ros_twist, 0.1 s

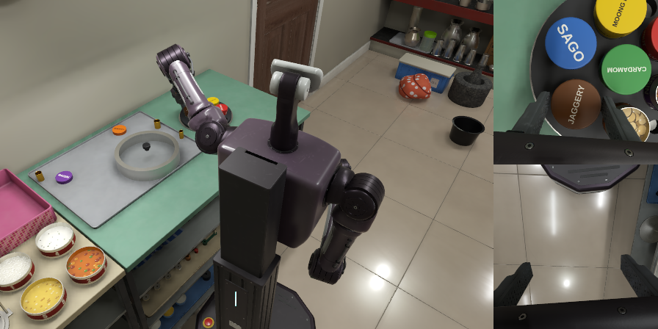R 364 -88 732, 0 0 -100, 0 100 0, 110. L 486 656 847, 31 -1 -95, -4 -100 0, 64. Base. Camera -676 -295 1851, 65 36 -67, 51 -86 3

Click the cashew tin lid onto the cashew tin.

right_twist: {linear: {x: 0.000, y: 0.000, z: 0.000}, angular: {x: 0.00, y: 0.00, z: 0.00}}
right_gripper: {position: 0.110}
left_twist: {linear: {x: 0.002, y: -0.001, z: 0.058}, angular: {x: 0.00, y: 0.00, z: 0.00}}
left_gripper: {position: 0.064}
cmd_vel: {linear: {x: 0.000, y: 0.000}, angular: {z: 0.00}}
